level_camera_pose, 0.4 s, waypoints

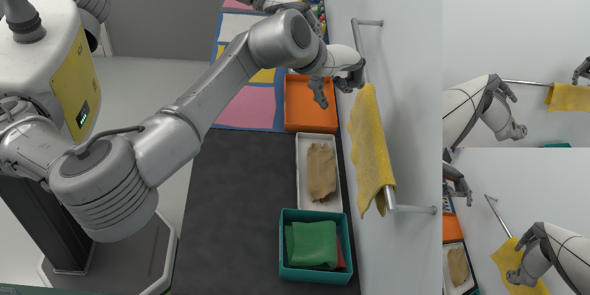R 226 553 599, 24 97 1, 86 -22 47, 28, tips 14 20 134, 17 81 135, 6 47 80, -11 44 71. L 201 615 842, 26 63 -73, -95 29 -9, 35, tips 13 -15 134, 16 -86 135, 7 -47 80, -11 -43 71. Base. Camera 1036, 0 77 64, 100 0 0
R556638400524597501586478547028t500500500i500500500m500500500r500500500 L550654461526563427405529491035t500500500i500500500m500500500r500500500 B500500500

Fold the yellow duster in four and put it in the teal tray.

R563633406532590470595471513028t501500500r501500500 L554652464521556420403524492035i500500501
